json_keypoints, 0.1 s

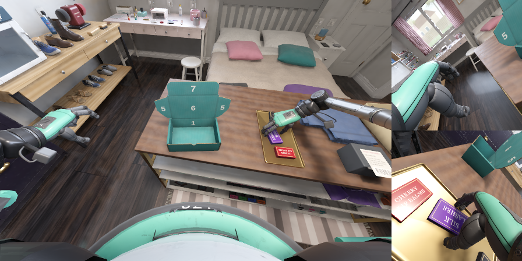R 462 -381 841, 1 0 -100, -9 100 0, 73, tips 15 3 124, 24 91 126, 6 91 125, -10 40 66, -22 39 60. L 367 394 999, 42 -8 -90, -89 16 -43, 72, tips 15 -3 125, 24 -90 125, 6 -90 125, -10 -40 66, -21 -39 60. Base. Head 0 52. Camera 83 22 1375, 59 -1 -81, 0 -100 2
{"right": {"points": [461.1, -381.2, 961.3, 466.5, -427.4, 841.2, 458.4, -334.3, 841.4], "thumb": [15.0, 2.5, 124.0], "index": [23.8, 90.7, 125.6], "middle": [6.5, 91.2, 125.3], "ring": [-9.7, 40.3, 66.1], "little": [-21.6, 39.1, 59.7]}, "left": {"points": [316.1, 403.8, 1107.7, 326.5, 401.7, 979.7, 407.7, 386.8, 1019.2], "thumb": [15.4, -3.4, 124.9], "index": [23.8, -89.7, 125.2], "middle": [6.3, -90.1, 124.9], "ring": [-9.5, -40.0, 65.9], "little": [-21.1, -38.7, 59.5]}, "base": [0.0, 0.0, 0.000], "head": [-0.001, 0.900]}

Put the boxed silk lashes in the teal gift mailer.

{"right": {"points": [461.1, -381.1, 961.6, 465.8, -421.7, 841.6, 458.7, -340.0, 841.7], "thumb": [15.0, 11.5, 124.0], "index": [23.8, 83.8, 125.6], "middle": [6.5, 83.2, 125.3], "ring": [-9.5, 39.8, 65.6], "little": [-21.5, 39.2, 59.7]}, "left": {"points": [316.1, 404.3, 1107.6, 326.4, 402.3, 979.6, 407.5, 387.4, 1019.0], "index": [23.8, -89.5, 125.2], "middle": [6.3, -89.9, 124.8], "little": [-20.9, -38.7, 59.6]}, "base": [-0.1, 0.0, 0.000]}
